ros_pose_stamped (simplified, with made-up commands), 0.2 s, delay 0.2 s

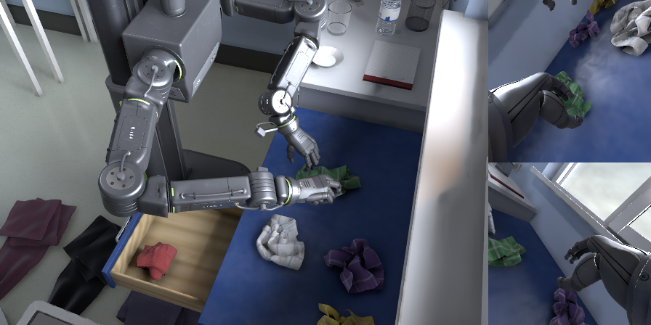R 545 -291 260, 39 27 -88, 73 50 47, 36, tips 13 15 104, 20 63 105, 5 64 105, -8 34 55, -18 33 50. L 447 -129 162, 2 0 -100, -94 34 -2, 38, tips 13 -14 105, 18 -63 105, 3 -66 105, -10 -66 102, -23 -67 92. Base. Camera 606 -992 1217, -23 60 -77, 95 32 -3
right_pose: {position: {x: 0.5453, y: -0.2910, z: 0.2605}, orientation: {x: 0.450, y: 0.859, z: 0.215, w: 0.112}}
right_gripper: {position: 0.0358}
right_thumb: {thumb_x: 0.0127, thumb_y: 0.0150, thumb_z: 0.1043}
right_index: {index_x: 0.0199, index_y: 0.0632, index_z: 0.1052}
right_middle: {middle_x: 0.0052, middle_y: 0.0637, middle_z: 0.1050}
right_ring: {ring_x: -0.0084, ring_y: 0.0337, ring_z: 0.0555}
right_little: {little_x: -0.0180, little_y: 0.0328, little_z: 0.0499}
left_pose: {position: {x: 0.4475, y: -0.1295, z: 0.1616}, orientation: {x: -0.575, y: 0.818, z: -0.008, w: 0.009}}
left_gripper: {position: 0.0382}
left_thumb: {thumb_x: 0.0127, thumb_y: -0.0140, thumb_z: 0.1046}
left_index: {index_x: 0.0177, index_y: -0.0633, index_z: 0.1053}
left_middle: {middle_x: 0.0033, middle_y: -0.0664, middle_z: 0.1052}
left_ring: {ring_x: -0.0103, ring_y: -0.0664, ring_z: 0.1021}
left_little: {little_x: -0.0228, little_y: -0.0666, little_z: 0.0919}
base: {forward: 0.0000, left: 0.0000, turn_left: 0.000}

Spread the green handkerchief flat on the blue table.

right_pose: {position: {x: 0.5452, y: -0.2912, z: 0.2605}, orientation: {x: 0.450, y: 0.860, z: 0.214, w: 0.112}}
right_gripper: {position: 0.0357}
right_thumb: {thumb_x: 0.0128, thumb_y: 0.0152, thumb_z: 0.1043}
right_index: {index_x: 0.0200, index_y: 0.0641, index_z: 0.1052}
right_ring: {ring_x: -0.0085, ring_y: 0.0337, ring_z: 0.0556}
right_little: {little_x: -0.0177, little_y: 0.0328, little_z: 0.0499}
left_pose: {position: {x: 0.4509, y: -0.1317, z: 0.1631}, orientation: {x: -0.457, y: 0.890, z: -0.002, w: 0.004}}
left_gripper: {position: 0.0329}
left_thumb: {thumb_x: 0.0118, thumb_y: -0.0154, thumb_z: 0.1045}
left_index: {index_x: 0.0177, index_y: -0.0612, index_z: 0.1052}
left_middle: {middle_x: 0.0033, middle_y: -0.0630, middle_z: 0.1052}
left_ring: {ring_x: -0.0103, ring_y: -0.0624, ring_z: 0.1021}
left_little: {little_x: -0.0228, little_y: -0.0645, little_z: 0.0919}
base: {forward: -0.0002, left: 0.0000, turn_left: 0.000}
